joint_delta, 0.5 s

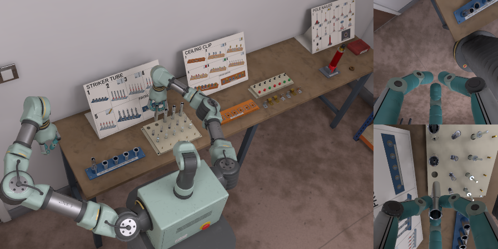R joints 79 28 -67 61 117 -126 -76, 631 -248 164, 0 0 -100, -87 50 0, 13, tips 0 -14 146, 13 6 146, -13 6 146. L joints 131 51 -111 93 -108 125 -94, 471 331 389, 0 0 -100, 0 -100 0, 9, tips 0 13 147, 11 -6 146, -11 -6 147. Torso joints 364. Base. Camera -476 455 1687, 48 -40 -78, -52 -85 11

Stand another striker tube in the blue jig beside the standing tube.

R528432430626562503708488t500511495i485493491m515492491 L500500500500500500500501t500500500i500500500m500500500 B500500500
